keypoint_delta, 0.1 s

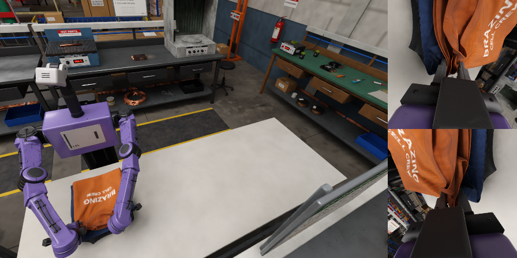R -491 1003 341, -26 80 54, 34 60 -72, 28. L -310 1002 426, -26 80 55, -34 -60 72, 29. Base. Camera 1909, 5 67 74, 100 -7 0

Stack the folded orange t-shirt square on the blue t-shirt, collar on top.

R498498502499497504502502497 L500498503497498503500503497 B500500500
